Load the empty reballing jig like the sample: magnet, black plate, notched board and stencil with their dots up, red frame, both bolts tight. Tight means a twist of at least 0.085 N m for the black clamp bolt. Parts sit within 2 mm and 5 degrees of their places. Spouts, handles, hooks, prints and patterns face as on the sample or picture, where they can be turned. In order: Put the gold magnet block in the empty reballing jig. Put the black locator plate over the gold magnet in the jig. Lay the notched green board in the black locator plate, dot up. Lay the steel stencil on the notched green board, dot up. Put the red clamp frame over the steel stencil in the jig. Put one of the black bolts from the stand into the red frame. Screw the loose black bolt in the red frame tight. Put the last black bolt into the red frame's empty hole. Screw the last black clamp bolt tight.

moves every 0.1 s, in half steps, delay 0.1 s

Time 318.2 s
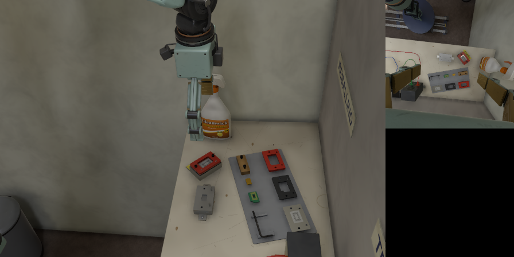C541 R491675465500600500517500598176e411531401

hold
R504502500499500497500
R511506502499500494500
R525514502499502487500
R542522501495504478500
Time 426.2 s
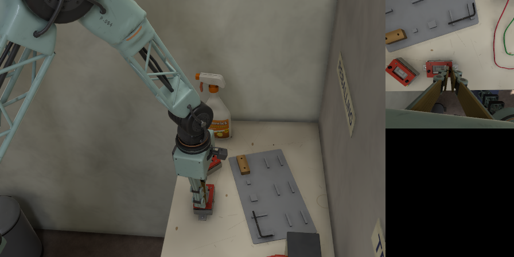C541 R484742448500600500459500409007e438554415

R498500499500580500500
R498500499500582500500
R498500499500582500500
R498500499500582500500
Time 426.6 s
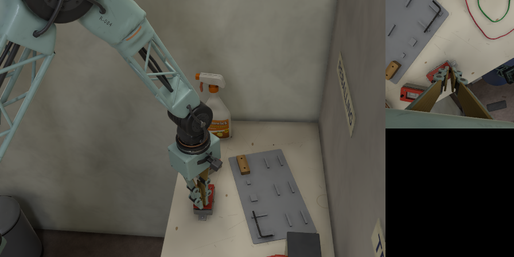C541 R484742448500600500415500447007e438554415

R498500499500584500500
R498500499500584500500
R498500499500582500500
R498500499500582500500
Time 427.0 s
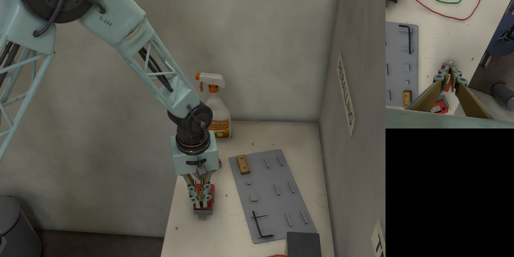C541 R484742448500600500400500505007e438554415

R498500499500584500500
R498500499500584500500
R498500499500582500500
R498500499502582501500
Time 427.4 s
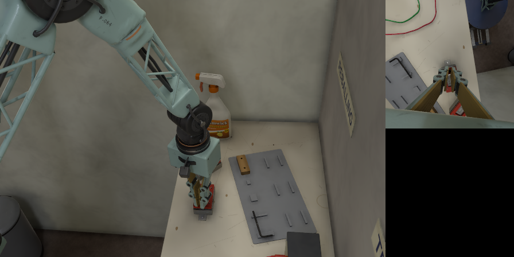C541 R484742448500600500426500567007e438554415

R498500499500582500500
R498500499500582500500
R498500499500582500500
R498500499502584501500
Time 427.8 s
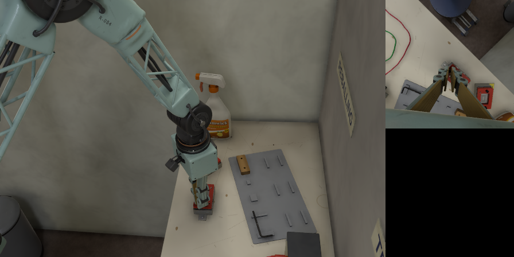C541 R484742448500600500470500595007e438554415

R498500499500584500500
R498500499500582500500
R498500499502582501500
R498500499502582501500
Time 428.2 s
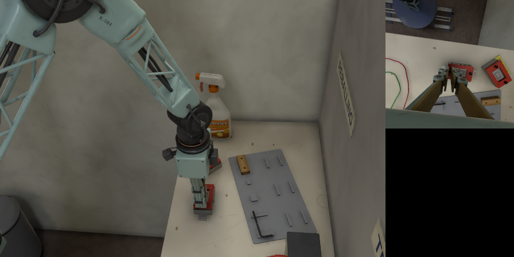C541 R484742448501600500530500596007e438554415

R498500499499584502500
R498500499499584502500
R498500499502582501500
R498500499502582501500
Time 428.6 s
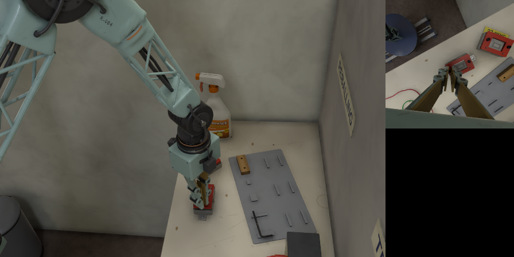C541 R484742448500600500579500561007e438554415

R498500499500582500500
R497500501500582500500
R497500501500582500500
R500500500501582503500
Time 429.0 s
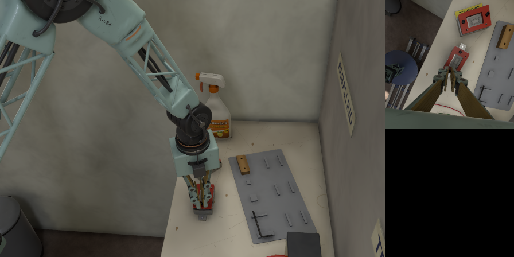C541 R484742448500600500600500498007e438554415

R498500499502582501500
R500500500500582500500
R500500500500572500500
R500500500500556500510
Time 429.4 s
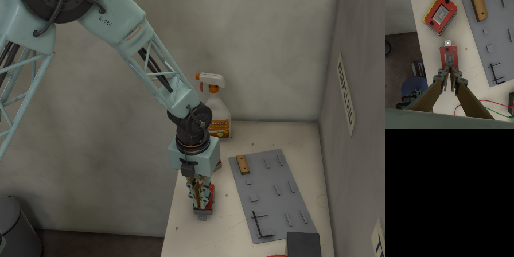C541 R484742448500600500587500450007e438554415

R500500500500536500507
R500500500500518500500
R500502500
hold
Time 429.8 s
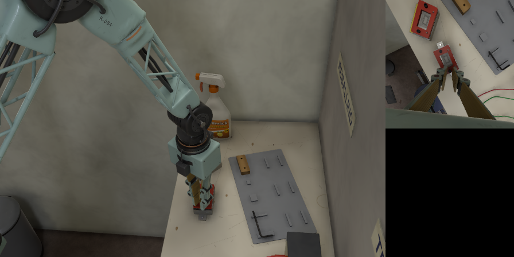C541 R484743447500600500576500435017e438554415

hold
hold
hold
hold
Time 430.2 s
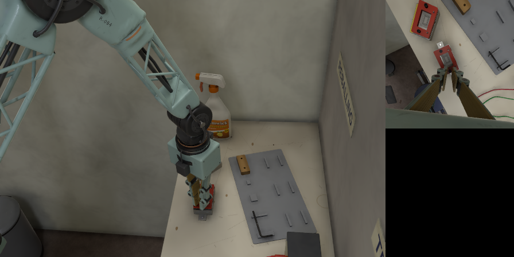C541 R484743448500600500577500436014e438554415

R500498500500484500500
R500498500500464500500
R500498500500442500500
R500500500500426500500
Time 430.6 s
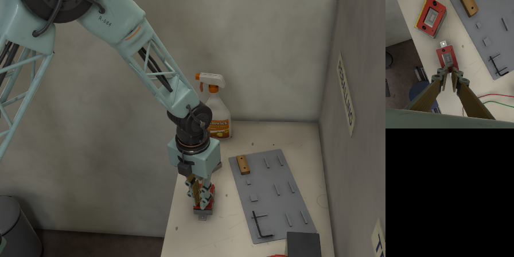C541 R484742448500600500590500456014e438554415

R500500500500418500500
R500500500500418500500
R500500500500418500500
R500500500500418500500
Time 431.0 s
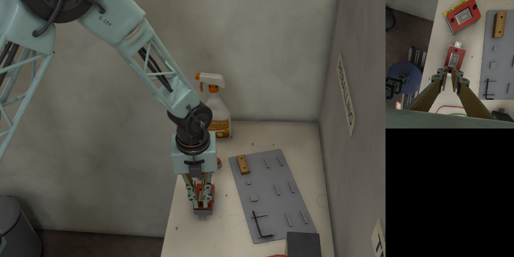C541 R484742448500600500599500514014e438554415

R500500500500418500500
R500500500500418500500
R500500500500416500500
R500500500500416500500
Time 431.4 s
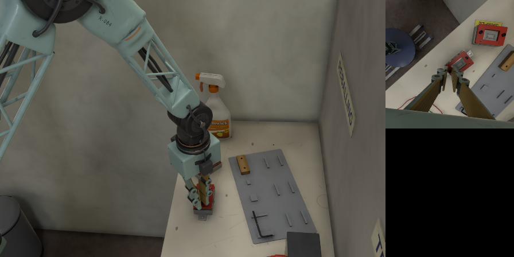C541 R484742448500600500567500574014e438554415

R500500500498418499500
R501500498498418499500
R500500500500418500500
R500500500500418500500
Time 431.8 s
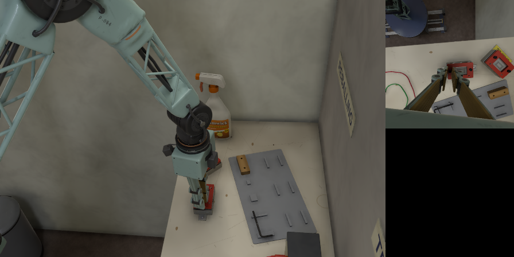C541 R484742448500600500514500599014e438554415

R500500500500418500500
R500500500500418500500
R500500500500418500500
R500500500500418500500
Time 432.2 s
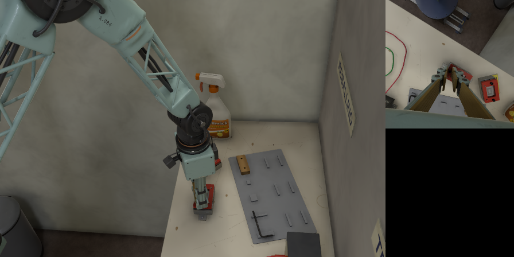C541 R484742448500600500462500592014e438554415

R500500500500418500500
R500500500500418500500
R500500500500418500500
R500500500500416500500
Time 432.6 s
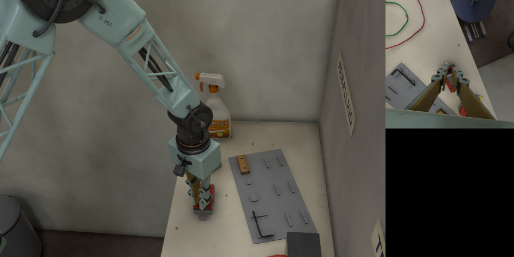C541 R484742448500600500416500554014e438554415

R500500500500416500500
R500500500500418500500
R500500500498418499500
R500500500498418499500
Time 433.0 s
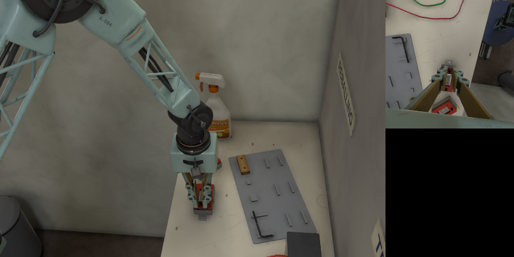C541 R484742448500600500400500496014e438554415

R500500500500418500500
R501500498500418500500
R500500500500418500500
R499500502500418500500
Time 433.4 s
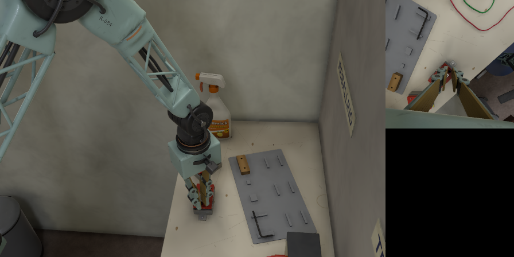C541 R484742448500600500425500434014e438554415

R500500500500418500500
R500500500500418500500
R500500500500428500500
R500502500500444500486
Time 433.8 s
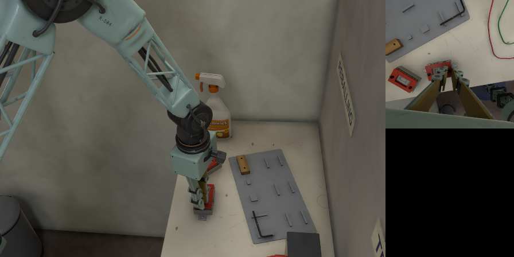C541 R484742448500600500466500406014e438554415

R500502500500464500500
R500502500500482500500
hold
hold
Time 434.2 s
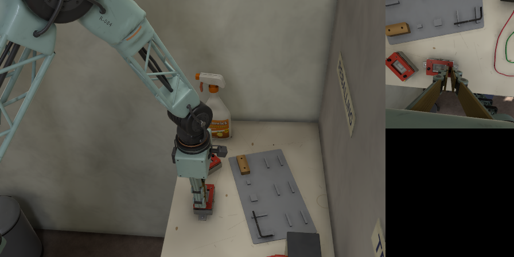C541 R484742448500600500483500401008e438554415

hold
hold
R500500500500516500500
R500500500500536500500
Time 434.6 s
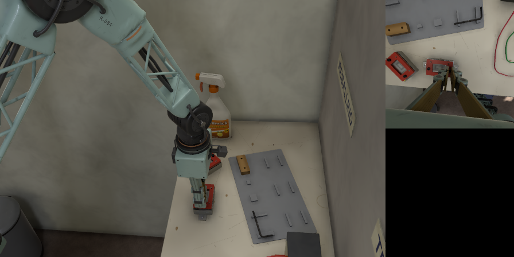C541 R484743448500600500479500402007e438554415

R500500500500558500500
R500500500500574500500
R500500500500582500500
R500500500500582500500
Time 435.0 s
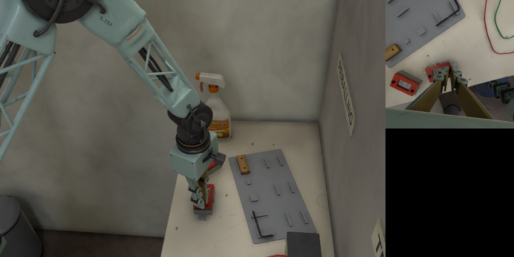C541 R484743448500600500429500430007e438554415

R501500498500582500500
R499500497500582500500
R498500499500582500500
R498500499500582500500
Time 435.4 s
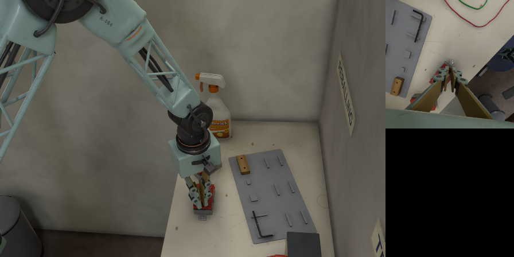C541 R484743448500600500402500482007e438554415

R498500499500582500500
R499500497500582500500
R498500499500582500500
R498500499500584500500
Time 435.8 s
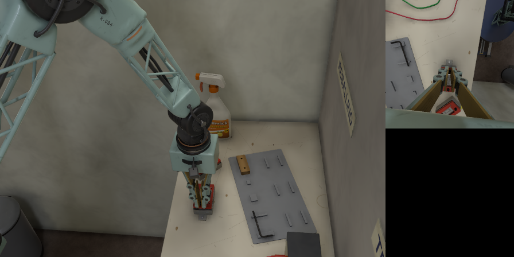C541 R484743448500600500406500534007e438554415

R498500499500584500500
R498500499500582500500
R498500499500582500500
R498500499500582500500
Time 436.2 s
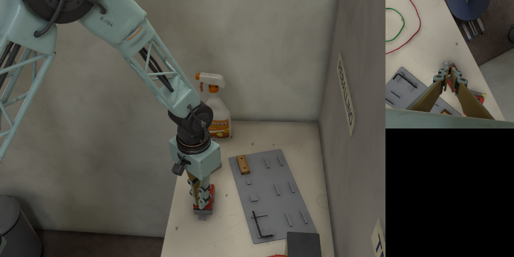C541 R484743448500600500443500582007e438554415

R498500499500582500500
R498500499500582500500
R498500499500582500500
R498500499500584500500
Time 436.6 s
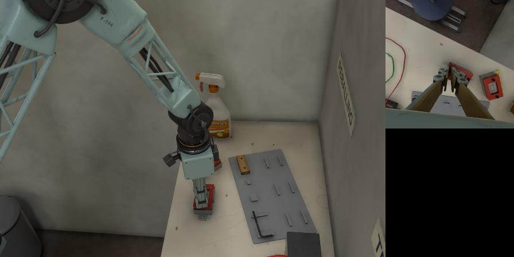C541 R484743448500600500500500600007e438554415

R498500499500584500500
R498500499500582500500
R497500501500582500500
R497500501500582500500
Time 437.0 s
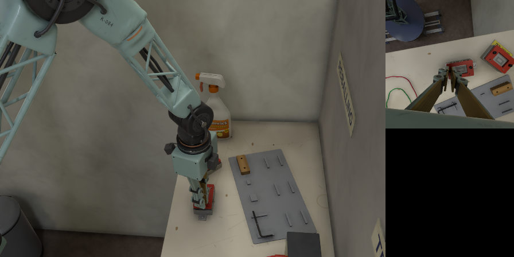C541 R484743448500600500557500582007e438554415

R497500501500582500500
R497500501500582500500
R497500501500582500500
R497500501500582500500
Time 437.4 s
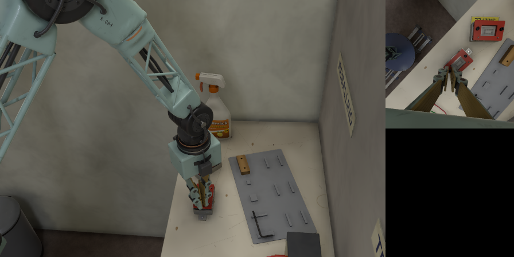C541 R484743448500600500596500528007e438554415

R497500501500582500500
R499500502500582500500
R499500502500584500500
R499500502500584500500
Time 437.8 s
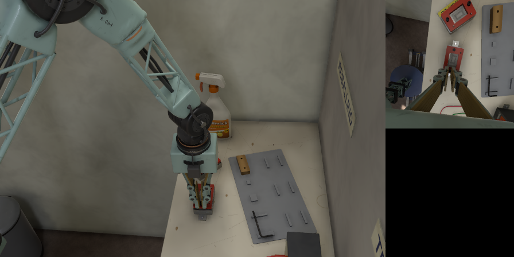C541 R484743448500600500597500475007e438554415

R499500502500572500500
R499500502500554500510
R500500500500534500507
R500500500500518500500
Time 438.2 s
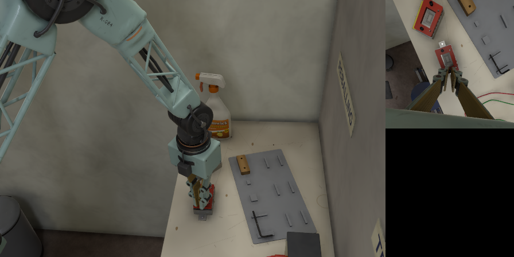C541 R484743448500600500578500438018e438554415

hold
hold
hold
hold
hold
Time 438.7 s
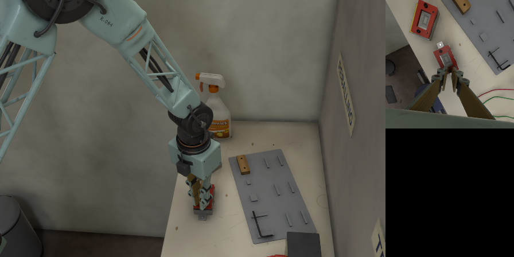C541 R484743448500600500577500436014e438554415

R500498500500484500500
R500498500500464500500
R500498500500442500500
R500500500500426500500
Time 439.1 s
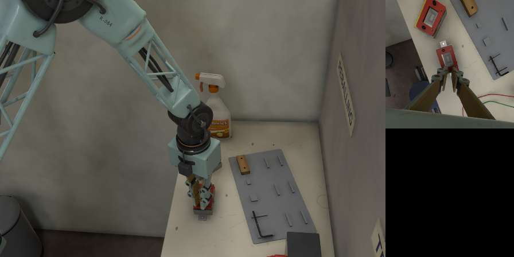C541 R484742448500600500590500456014e438554415

R500500500500418500500
R500500500500418500500
R500500500500418500500
R500500500500418500500
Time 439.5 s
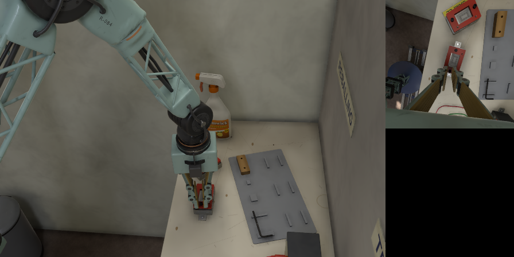C541 R484742448500600500599500514014e438554415

R500500500500418500500
R500500500500418500500
R500500500500416500500
R500500500500416500500
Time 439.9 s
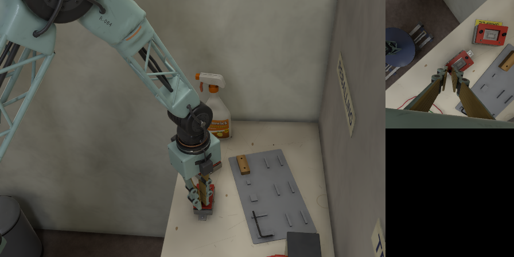C541 R484742448500600500573500568014e438554415

R500500500500418500500
R500500500500418500500
R500500500500418500500
R500500500500418500500
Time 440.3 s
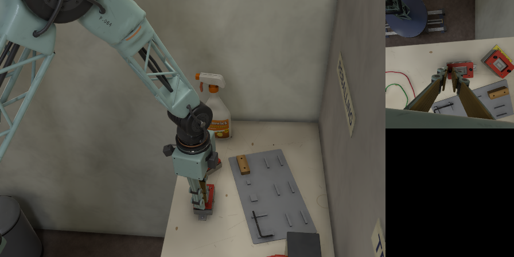C541 R484742448500600500514500599014e438554415

R500500500500418500500
R500500500500418500500
R500500500500418500500
R500500500500418500500
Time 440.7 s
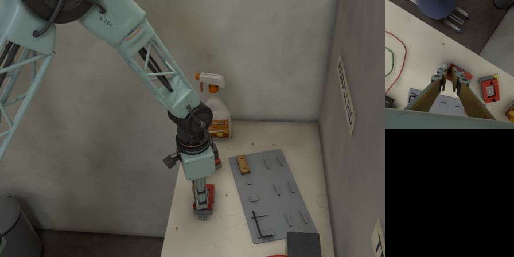C541 R484742448500600500462500592014e438554415

R500500500500416500500
R500500500500416500500
R500500500500418500500
R500500500500418500500
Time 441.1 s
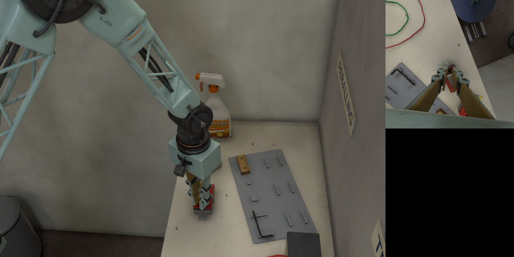C541 R484742448500600500416500554014e438554415

R500500500498418499500
R500500500498418499500
R500500500500418500500
R500500500500418500500
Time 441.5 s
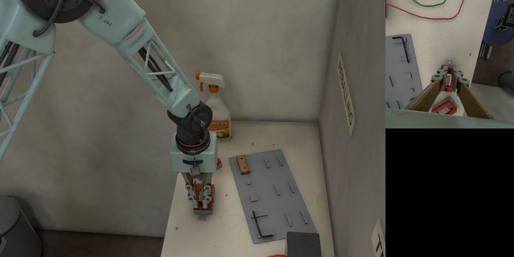C541 R484742448500600500400500496014e438554415

R500500500500418500500
R500500500500418500500
R500500500500418500500
R500500500500418500500
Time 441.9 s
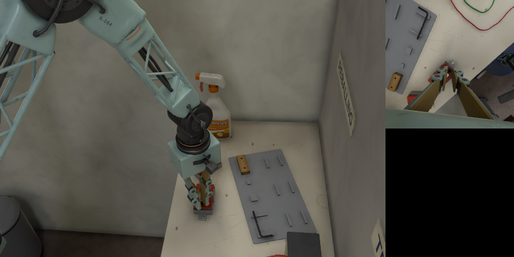C541 R484742448500600500425500434014e438554415

R500500500500418500500
R500500500500418500500
R500500500500428500500
R500502500500444500486
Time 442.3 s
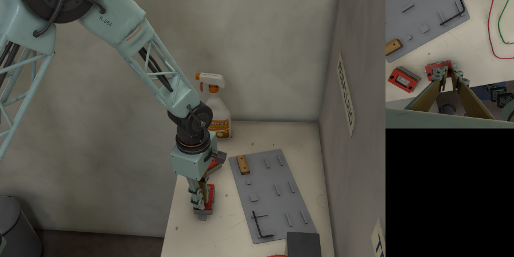C541 R484742448500600500471500404014e438554415

R500502500500464500500
R500502500500482500500
hold
hold
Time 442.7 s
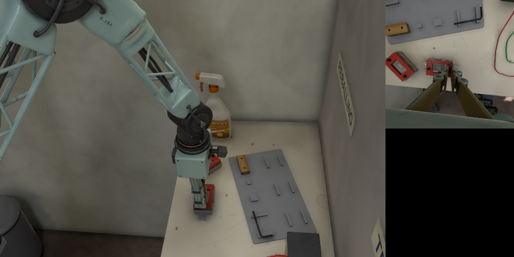C541 R484743448500600500483500401007e438554415

hold
hold
hold
R500500500500516500500
R500500500500536500500
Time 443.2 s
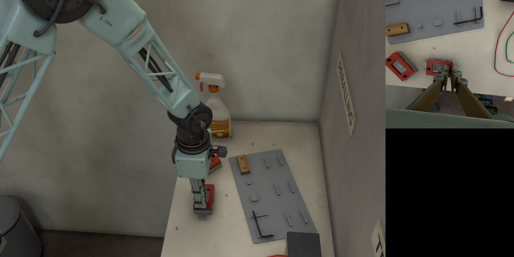C541 R484743448500600500482500402007e438554415

R500500500500558500500
R500500500500574500500
R500500500500580500500
R500500500500582500500
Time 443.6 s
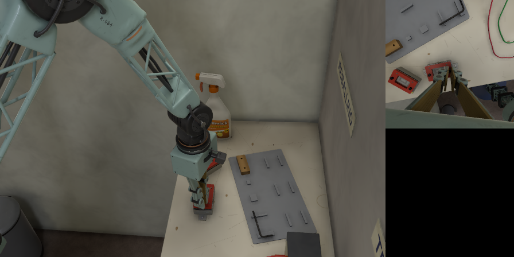C541 R484743448500600500440500420007e438554415

R500500500500582500500
R498500499500582500500
R498500499500582500500
R498500499500582500500
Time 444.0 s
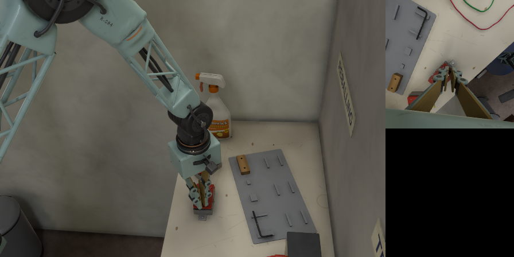C541 R484743448500600500405500468007e438554415

R498500499500582500500
R498500499500584500500
R498500499500584500500
R498500499500582500500
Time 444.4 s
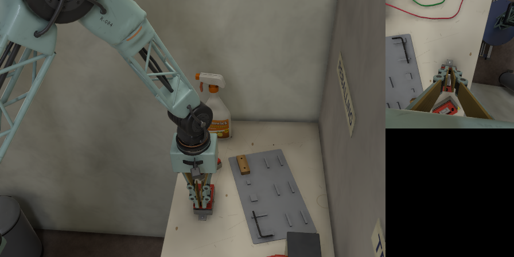C541 R484743448500600500404500528007e438554415

R498500499500582500500
R498500499500582500500
R498500499500582500500
R498500499500582500500
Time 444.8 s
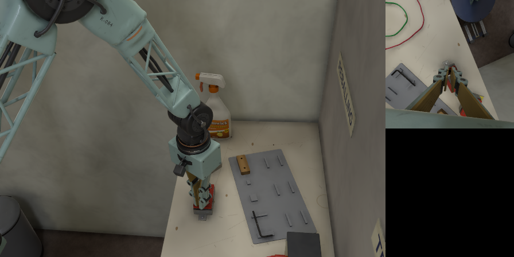C541 R484743448500600500437500577007e438554415

R498500499500582500500
R498500499500582500500
R498500499500584500500
R498500499500584500500
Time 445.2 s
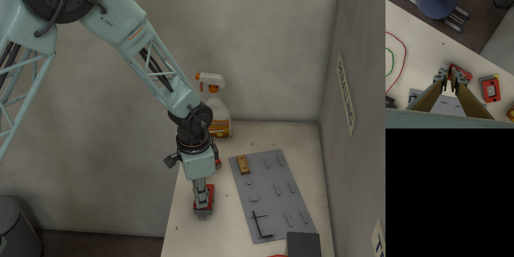C541 R484743448500600500500500600007e438554415

R498500499500582500500
R497500501500582500500
R497500501500582500500
R497500501500582500500
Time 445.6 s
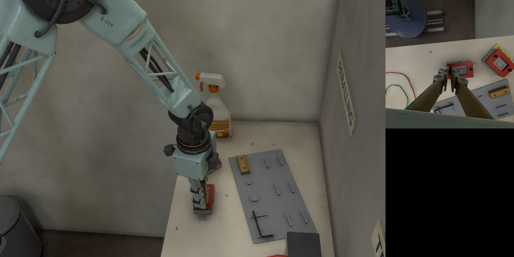C541 R484743448500600500551500586007e438554415

R497500501500582500500
R497500501500582500500
R497500501500582500500
R497500501500582500500
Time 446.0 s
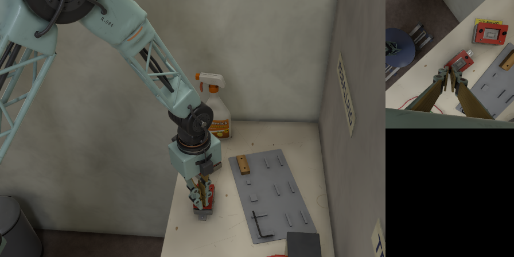C541 R484743448500600500594500535007e438554415

R497500501500584500500
R499500502500584500500
R499500502500582500500
R499500502500582500500
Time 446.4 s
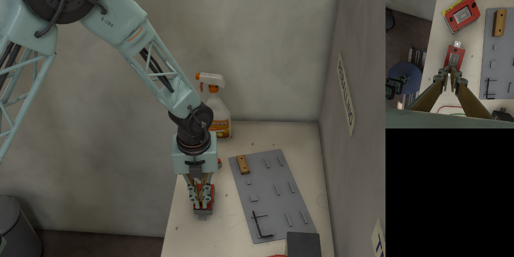C541 R484743448500600500598500482007e439554415

R499500502500572500500
R499500502500554500510
R499500502500534500507
R499500502500518500500
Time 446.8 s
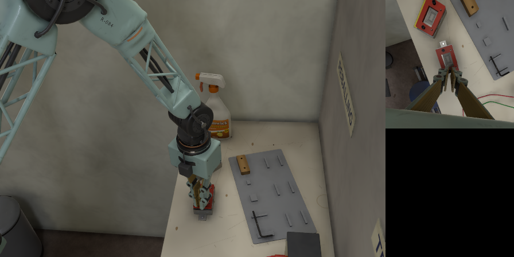C541 R484743448500600500580500440007e438554415

hold
hold
hold
hold
